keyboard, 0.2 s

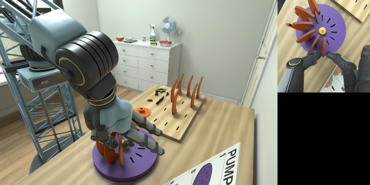R -62 344 347, 10 97 24, 99 -9 -9, 12, tips 0 -18 175, 30 116 165, 0 17 178, -30 118 162. Camera 475, -1 46 89, 100 1 0

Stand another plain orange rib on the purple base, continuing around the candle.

> r10 s3 thumb 0 0 1 ring 0 2 -3
